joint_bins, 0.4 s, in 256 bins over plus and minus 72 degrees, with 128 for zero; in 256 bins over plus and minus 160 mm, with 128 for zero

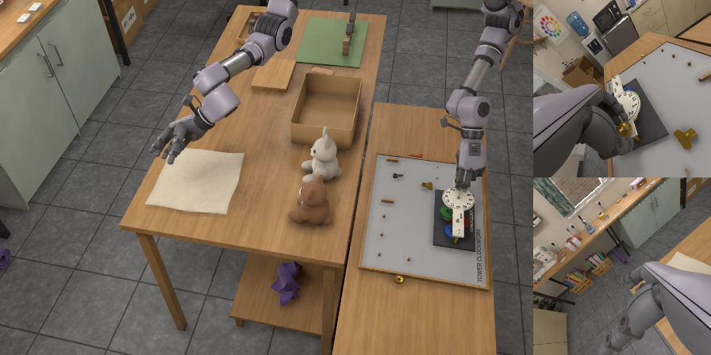R joints 48 -1 53 140 68 -34, 774 -276 354, 87 -8 -49, -31 -86 -40, 96, tips 15 -12 123, 26 105 124, 5 106 125, -16 106 122, -40 102 103. L joints -43 15 103 -24 -30 58, 216 384 91, 3 0 -100, -90 -44 -3, 29, tips 15 -25 124, 22 -69 126, 5 -69 125, -11 -40 66, -27 -38 59. Torso joints 675. Base. Camera 1383 535 1305, -53 -41 -74, -55 83 -6

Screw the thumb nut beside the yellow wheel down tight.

128 128 128 128 128 128 255 128 128 128 128 128 128 128 128 128 128 128 128 128 128 128 146 108 123 106 73 184 79 128 128 128 128 128 128 128 128 128 128 128 128 128 128 128 128 128 128 128
